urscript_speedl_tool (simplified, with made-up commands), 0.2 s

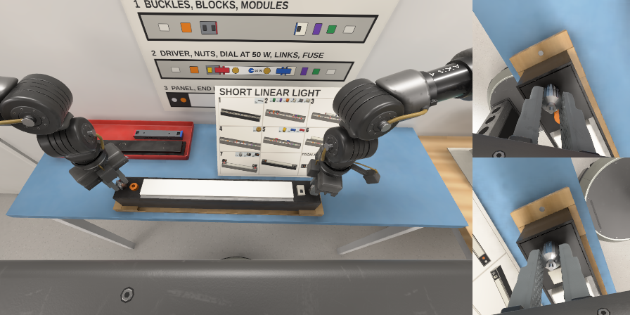R 222 535 244, 0 100 0, -20 0 -98, 19. L -334 536 257, 0 100 0, 65 0 76, 19. Base. Head 0 57. Camera 1499, 0 84 54, 100 0 0

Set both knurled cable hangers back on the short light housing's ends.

right: speedl(in_tool([0.000, 0.000, 0.000, 0.00, 0.00, 0.55]), a=5)
right: rq_move(232)
left: speedl(in_tool([0.000, 0.000, 0.000, 0.01, 0.01, 1.95]), a=5)
left: rq_move(231)
set_base([0.000, 0.000, 0.00])
set_head([0.00, 0.00])
